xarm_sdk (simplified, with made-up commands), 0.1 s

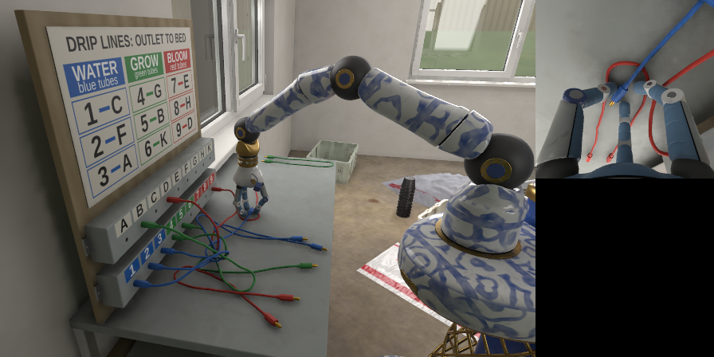R 498 -398 15, 0 1 -100, 94 -35 0, 29, tips 0 -22 147, 20 11 147, -20 11 147. Base. Camera 608 530 529, -16 -90 -40, -98 18 0
arm.set_servo_cartesian([498.5, -398.1, 15.3, -179.8, -0.4, 69.8])
arm.set_gripper_position(172)
arm.move_thumb(0.0, -21.6, 146.5)
arm.move_index(20.0, 11.3, 147.0)
arm.move_middle(-19.6, 11.0, 146.5)
base.move(0.0, 0.0, 0.0)

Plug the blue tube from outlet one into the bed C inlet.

arm.set_servo_cartesian([499.0, -395.8, 11.7, -179.8, -0.4, 70.6])
arm.set_gripper_position(117)
arm.move_thumb(0.0, -16.8, 146.6)
arm.move_index(14.3, 8.7, 146.8)
arm.move_middle(-15.5, 9.0, 146.5)
base.move(0.2, 0.0, 0.0)
